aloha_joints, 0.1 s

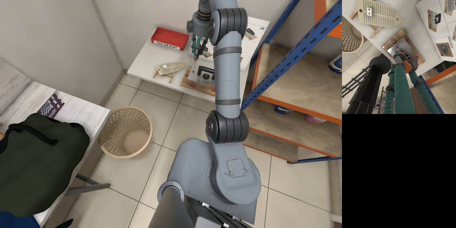R joints -30 4 50 53 -28 93 -96, 627 282 223, 0 0 -100, 100 6 0, 38. Torso joints 849. Base. Camera -6 190 809, 37 14 -92, 36 -93 0
[-0.522, 0.078, 0.871, 0.920, -0.484, 1.615, -1.673, 0.30, 0.849, 0.000, 0.000, 0.000]

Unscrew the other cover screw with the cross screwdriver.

[-0.446, -0.020, 0.869, 0.925, -0.484, 1.620, -2.156, 0.19, 0.849, 0.000, 0.000, 0.000]
